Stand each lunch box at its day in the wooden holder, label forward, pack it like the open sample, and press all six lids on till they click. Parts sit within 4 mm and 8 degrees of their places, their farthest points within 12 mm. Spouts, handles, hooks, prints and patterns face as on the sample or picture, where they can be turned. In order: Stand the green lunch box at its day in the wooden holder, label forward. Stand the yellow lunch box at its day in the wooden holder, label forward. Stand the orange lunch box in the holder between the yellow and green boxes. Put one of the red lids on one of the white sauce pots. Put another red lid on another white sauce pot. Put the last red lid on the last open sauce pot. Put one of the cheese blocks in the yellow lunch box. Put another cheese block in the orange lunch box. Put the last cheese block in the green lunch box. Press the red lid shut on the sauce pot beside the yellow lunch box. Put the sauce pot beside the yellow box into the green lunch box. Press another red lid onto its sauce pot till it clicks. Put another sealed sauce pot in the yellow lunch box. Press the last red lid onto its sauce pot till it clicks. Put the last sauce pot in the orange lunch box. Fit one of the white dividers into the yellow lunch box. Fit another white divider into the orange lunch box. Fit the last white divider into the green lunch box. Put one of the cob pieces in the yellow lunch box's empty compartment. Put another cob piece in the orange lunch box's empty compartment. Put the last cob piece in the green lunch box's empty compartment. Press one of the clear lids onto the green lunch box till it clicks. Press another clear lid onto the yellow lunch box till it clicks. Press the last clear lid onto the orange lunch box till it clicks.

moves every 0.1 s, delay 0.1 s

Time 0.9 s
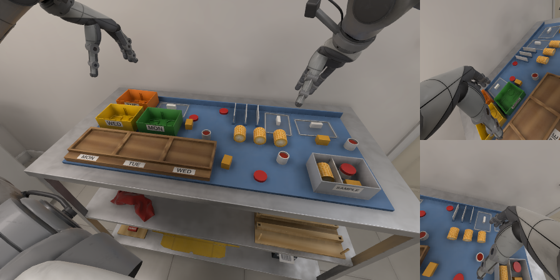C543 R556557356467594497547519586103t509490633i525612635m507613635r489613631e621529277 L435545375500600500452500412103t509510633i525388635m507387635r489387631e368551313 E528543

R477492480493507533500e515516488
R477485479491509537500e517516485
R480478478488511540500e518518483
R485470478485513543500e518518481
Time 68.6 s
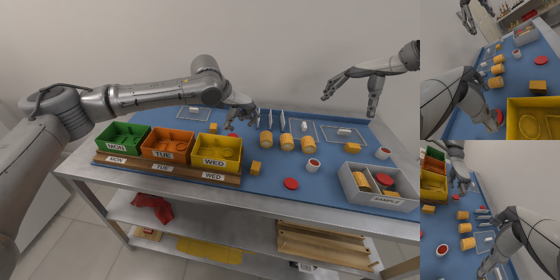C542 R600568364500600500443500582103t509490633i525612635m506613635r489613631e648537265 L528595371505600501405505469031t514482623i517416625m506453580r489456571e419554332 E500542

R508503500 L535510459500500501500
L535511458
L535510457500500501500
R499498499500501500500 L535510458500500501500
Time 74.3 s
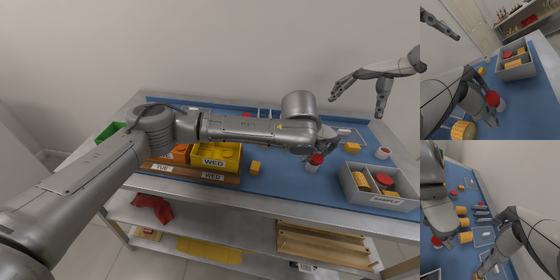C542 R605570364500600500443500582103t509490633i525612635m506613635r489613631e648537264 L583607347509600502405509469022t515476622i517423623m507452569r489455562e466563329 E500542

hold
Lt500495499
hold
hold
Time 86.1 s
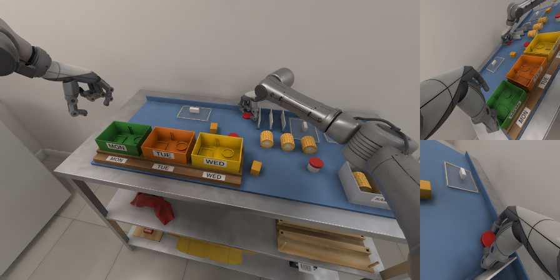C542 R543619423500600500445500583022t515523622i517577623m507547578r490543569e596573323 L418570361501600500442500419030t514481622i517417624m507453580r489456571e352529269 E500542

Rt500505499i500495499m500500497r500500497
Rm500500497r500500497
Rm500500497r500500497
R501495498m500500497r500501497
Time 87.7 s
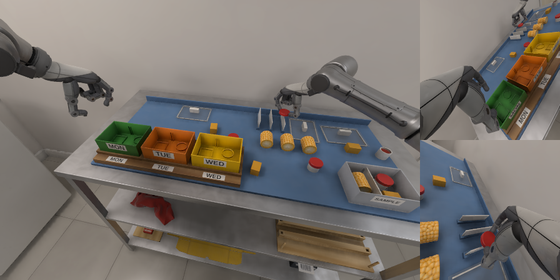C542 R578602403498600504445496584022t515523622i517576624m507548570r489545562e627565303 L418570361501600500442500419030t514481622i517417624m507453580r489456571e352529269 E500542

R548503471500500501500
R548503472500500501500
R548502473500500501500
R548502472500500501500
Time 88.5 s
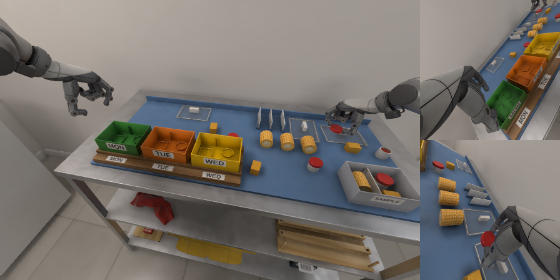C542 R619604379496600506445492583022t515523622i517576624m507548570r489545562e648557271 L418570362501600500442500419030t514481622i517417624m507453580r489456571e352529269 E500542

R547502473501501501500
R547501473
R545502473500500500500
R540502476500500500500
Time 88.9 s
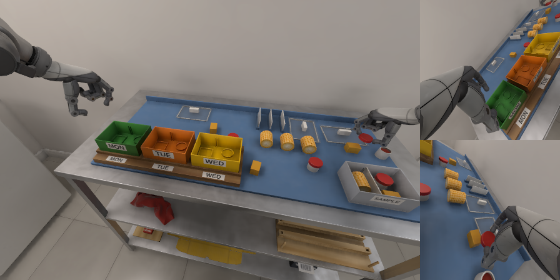C542 R639605368495600508446490584022t515523622i517576624m507548570r489545562e652550259 L418570362501600500442500419030t514481622i517417624m507453580r489456571e352529270 E500542

R533502480
R524502485500500500500
R515505490
R508506494500500500500
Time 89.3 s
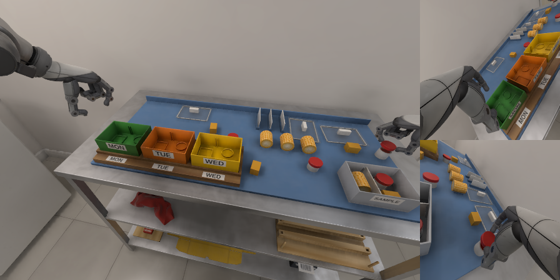C542 R652607361494599509446490584022t515523622i517576624m507548570r489545562e653548253 L418570362501600500442500419030t514481622i517417624m507453580r489456571e352529270 E500542

hold
hold
hold
hold
hold
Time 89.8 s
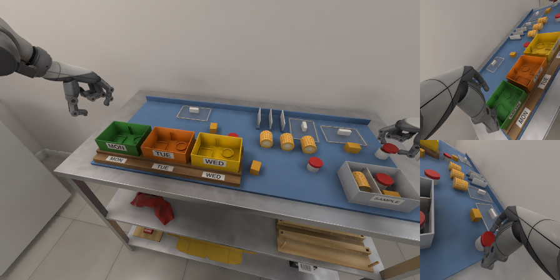C542 R654608360494599509446490584022t515523622i517576624m507548570r489545562e653548252 L418570362500600500442500419030t514481622i517417624m507453580r489456571e352529270 E500542

hold
R499499499
R498499499
hold
R498498499
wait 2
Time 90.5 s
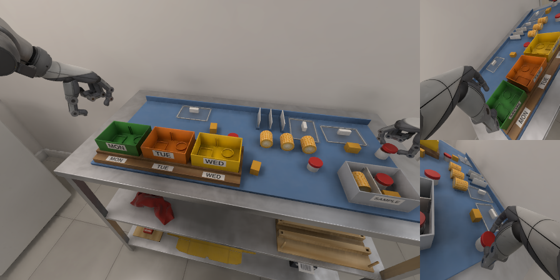C542 R653608360494599509446490584022t515523622i517576624m507548570r489545562e653548252 L418570362500600500442500419030t514481622i517417624m507453580r489456571e352529270 E500542

R500500499503500502500
R500500498506500504500
R500501497508499505500
R500501498509499506500
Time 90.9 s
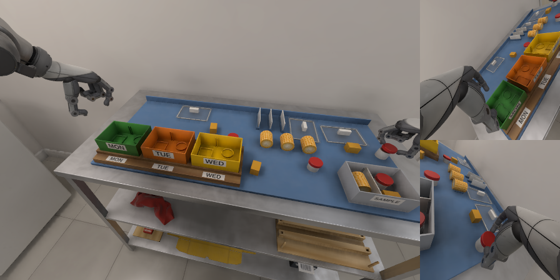C542 R653608360491599513446485583022t515523622i517576624m507548570r489545562e653549251 L418570362501600500442500419030t514481622i517417624m507453580r489456571e352529270 E500542

R500501499509500506500e502508496
R501501499507500505500
R500501498504500503500
R499503499
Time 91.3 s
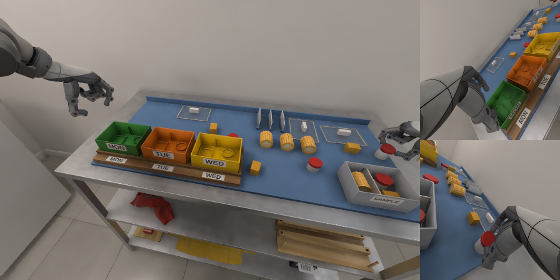C542 R653609360483595525448470580022t515523622i517576624m507548570r489545562e653552248 L418570362500600500442500419030t514481622i517417624m507453580r489456571e352529270 E500542

R497502502
R496501504499500499500
R496501503494500496500
R497502502488500492500t500505500i501495498r500501500
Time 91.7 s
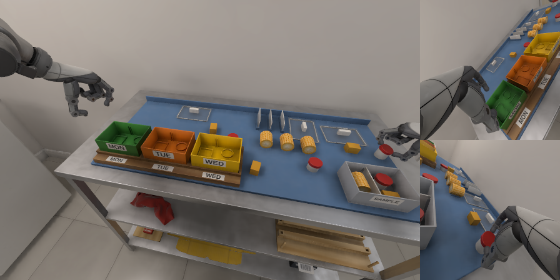C542 R652611361483595525448469580022t515523622i517576624m507548570r489545562e653553248 L418570362500600500442500419030t514481622i517417624m507453580r489456571e352529270 E500542

R497501501485500490500
R498501501486500490500
R499500500491500493500
hold
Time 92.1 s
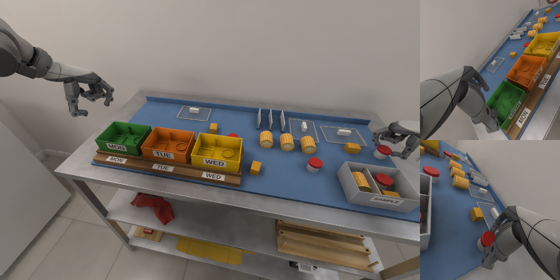C542 R652612362495600506445492583022t515523622i517576623m507548570r489546562e652551255 L418570362500600500442500419030t514481622i517417624m507453580r489456571e352529270 E500542

hold
hold
hold
hold
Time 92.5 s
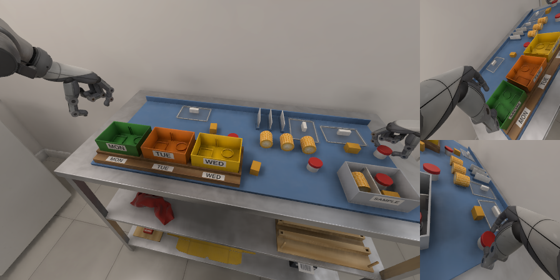C542 R652612362497600503445496584022t515523623i517576623m507548570r489546562e652551256 L418570362500600500442500419030t514481622i517417624m507453580r489456571e352529270 E500542

Rt500503499i500497499
Rt500501500i500499500
Rt500499500i500501500
Rt500499500
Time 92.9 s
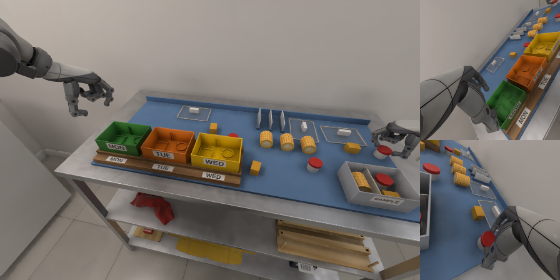C542 R652612362497600503445496584023t515523622i517577623m507548570r489546562e652551256 L418570362500600500442500419030t514481622i517417624m507453580r489456571e352529270 E500542

Rt500499500i500501500
Rt500498500i500501500
Rt499495501i499504500
Rt499496501
Rt500498500i500503500m500500501r500500501
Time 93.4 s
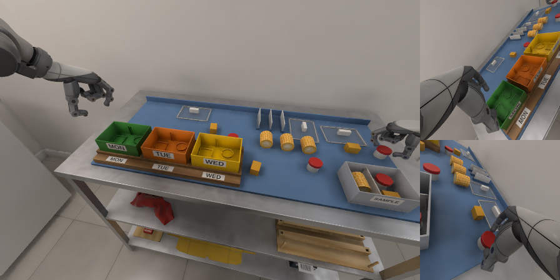C542 R652612362497600503445496584029t514519623i517580623m507548570r489546562e652551256 L418570362500600500442500419030t514481622i517417624m507453580r489456571e352529270 E500542

Rm500499505r500498505
Rm500499508r500498506
Rr500499505
Rm500500505r501499504
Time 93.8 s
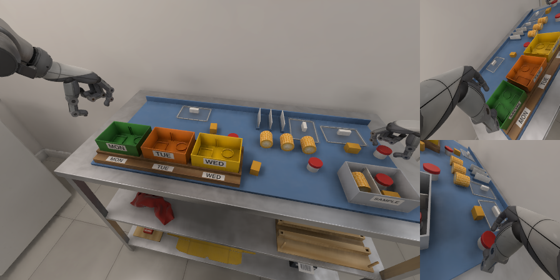C542 R652612362497600503445496584030t514518623i517582623m507547576r489544568e652551256 L418570362500600500442500419030t514481622i517417624m507453580r489456571e352529270 E500542

hold
hold
R499493499m500500501r500500501
R499487499
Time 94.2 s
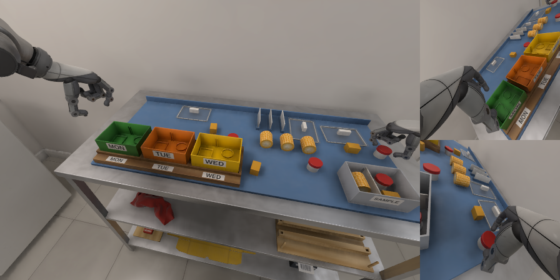C542 R652612362497600503445496584030t514518623i517582623m507547580r490543571e652551256 L418570362500600500442500419030t514481622i517417624m507453580r489456571e352529270 E500542

R500483499
R500482499
R499488499
R499495499
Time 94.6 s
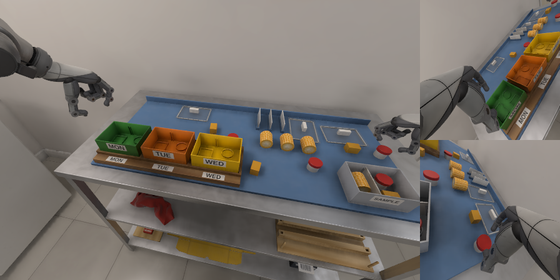C542 R653606362497600503445496584030t514518623i517582623m507547580r490543571e652548256 L418570362500600500442500419030t514481622i517417624m507453580r489456571e352529270 E500542

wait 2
Ri499501501
Rt500498503i499504505
Rt498491509i499513510
Rt496480511i500522510
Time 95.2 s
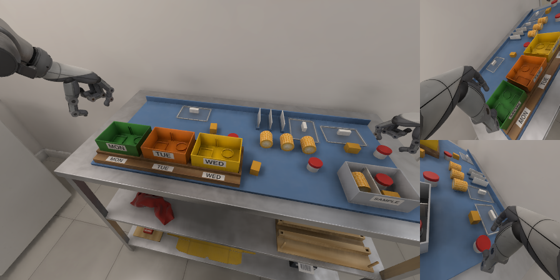C542 R652606362497600503445496584034t514517625i516586627m507547580r490543571e652548256 L418570362500600500442500419030t514481622i517417624m507453580r489456571e352529270 E500542

Rt496478507i501522505
Rt497483501i501514500
Rt499491498
hold
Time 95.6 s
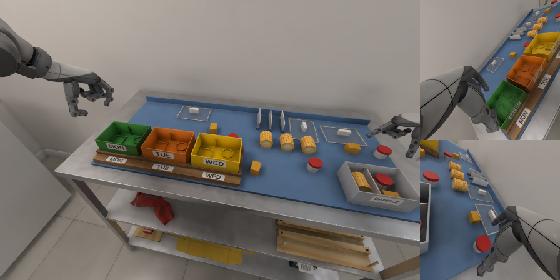C542 R652606362497600503445496584071t509492634i516612634m507547580r490543571e652548256 L418570362500600500442500419030t514481622i517417624m507453580r489456571e352529270 E500542

hold
R496495500500498499500t501504501i500498501
R492493501499496499500t501508501i500495501
R489495502498491498500t502510501i500491501
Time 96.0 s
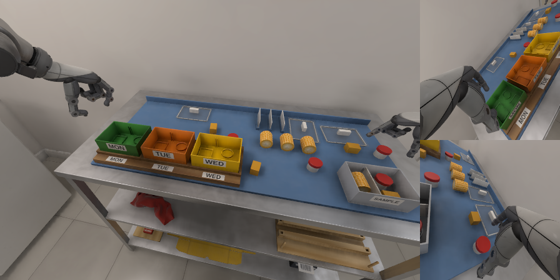C542 R651605362498600503444497582070t509492633i516610635m507547580r490543571e652548256 L418570362500600500442500419030t514481622i517417624m507453580r489456571e352529270 E500542

R487497503497486497500t502510500i500490500
R483498504496483496500t502510500i500490500
R481499505496483496500t502510500i500491500
R480499505496482495500t502510500i500490500
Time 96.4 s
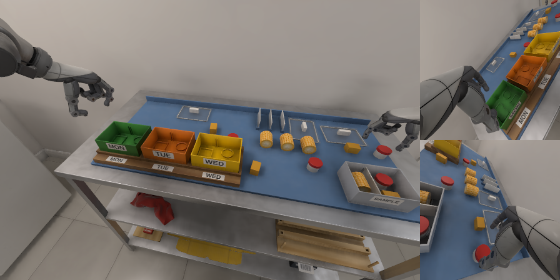C542 R646604364503600498427503569049t511506634i516597636m507547580r490543571e650551263 L418570362500600500442500419030t514481622i517417624m507453580r489456571e352529270 E500542

R480499504496482495500t501504500i500490500
R480498504497482495500t501504500i500497500e491504524
R480498504498482495500t501503500i500497500
R481498504498482495500
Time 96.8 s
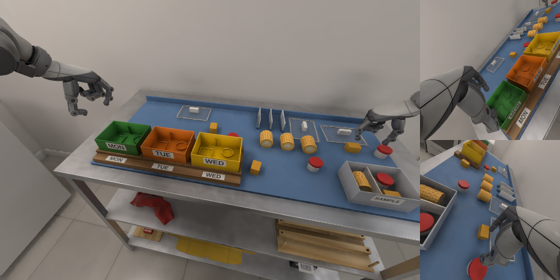C542 R638603366511599495412512546037t513513634i516587636m507547580r490543571e647553272 L418569362500600500442500419030t514481622i517417624m507453580r489456571e352528270 E500542

R482499504498483495500
R487500503498486496500t500502500i500496499
R491501501498489497500t500511499i501487498m500500497r500500498
R493504500499493498500t500499500i500501500m500500501r499500500
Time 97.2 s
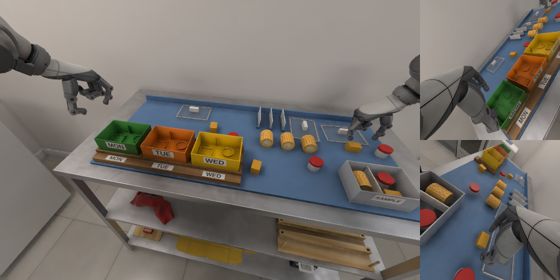C542 R632603368519598496405519524032t513516634i516583635m507547580r490543571e644554280 L418569362500600500442500419030t514481622i517417624m507453580r489456571e352528269 E500542

R493507500t500498501m500500501r500500501
R496505500
Rt500499500
hold
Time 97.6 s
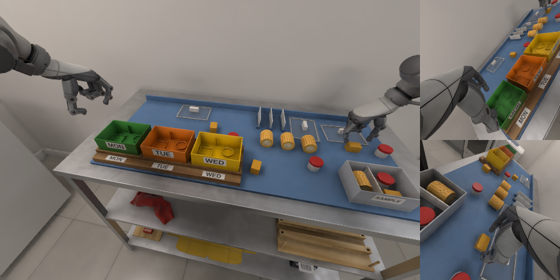C542 R629605368520598496404521520033t513517635i516585635m507547580r489543572e643556282 L418569362500600500442500419030t514481622i517417624m507453580r489456571e352528269 E500542

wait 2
R500505499
R501512499500501499500
R501514499
R500512499
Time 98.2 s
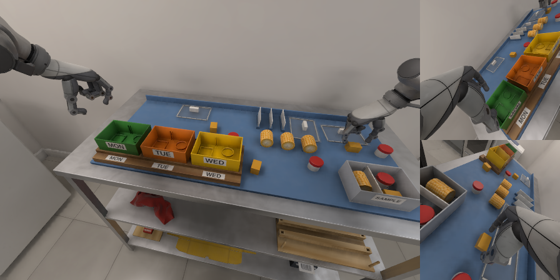C542 R630608368521598495404521521033t513516634i516585635m507547580r490543572e643557282 L418569362501600500442500419030t514481622i517417624m507453580r489456571e352528270 E500542

R499509498
R499506498
R500502499501500500500
hold
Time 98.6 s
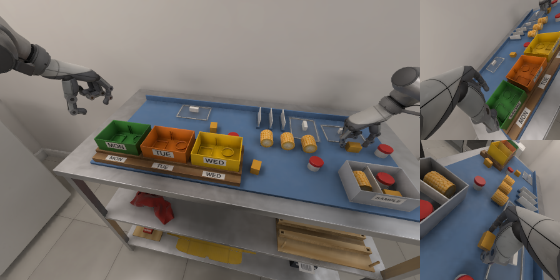C542 R630612368521598495405521521033t513516634i516585635m507547580r490543572e643559282 L418569362500600500442500419030t514481622i517417624m507453580r489456571e352528269 E500542

hold
Rt500502500i500498500
Rt501505500i500495500
Rt501508500i500492500
Rt502510500i500490500
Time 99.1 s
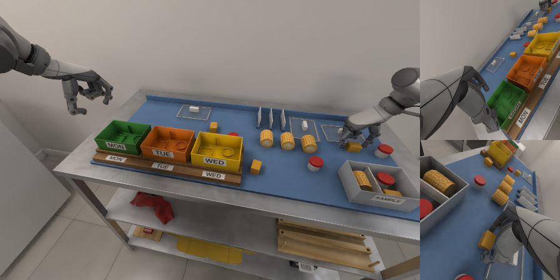C542 R630613368521598496405521521030t513519634i516583635m507547580r490543572e643559282 L418569362500600500442500419030t514481622i517417624m507453580r489456571e352528269 E500542

Rt500502500i500497500m500500499r500500499
Rt500505499i501494499m500500497r500500497
Rt500506498i501493498m500500496
Rt501509498i501491498r500500497
